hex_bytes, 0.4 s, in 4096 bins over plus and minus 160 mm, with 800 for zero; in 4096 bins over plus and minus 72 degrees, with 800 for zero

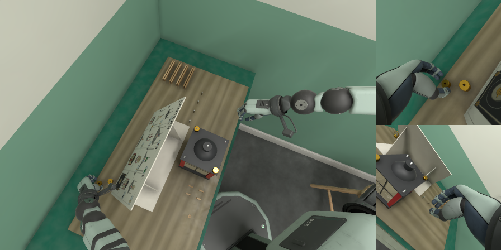R 260 608 286, -7 100 2, -95 -8 32, 8, tips 12 29 104, 19 50 105, 5 50 105, -8 34 55. L -308 847 74, 12 98 16, 79 0 -61, 30, tips 13 -18 105, 20 -61 105, 6 -61 105, -8 -34 55. Base. Camera 880, 8 92 38, 100 -8 0

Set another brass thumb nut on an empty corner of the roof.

800800800800800800E578008008008008008008008008008008008007F3802872800800800CCC8027AB801800853800800851800800800800800800800
